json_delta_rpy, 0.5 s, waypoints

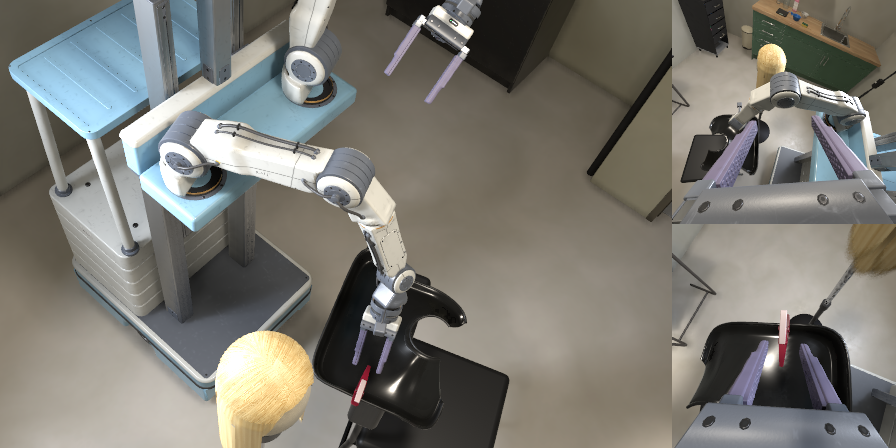R 780 -147 920, 21 -45 -87, -95 -32 -7, 46. L 578 89 1501, 2 -78 -62, -90 -29 34, 80. Camera 971 -756 2377, -28 48 -83, 76 64 12

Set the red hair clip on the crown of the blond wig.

{"right": {"position": {"x": 15.7, "y": -33.5, "z": -58.5}, "rotation": {"roll": 0.0, "pitch": 0.0, "yaw": 0.4}}, "left": {"position": {"x": -0.1, "y": -0.1, "z": 0.1}}}
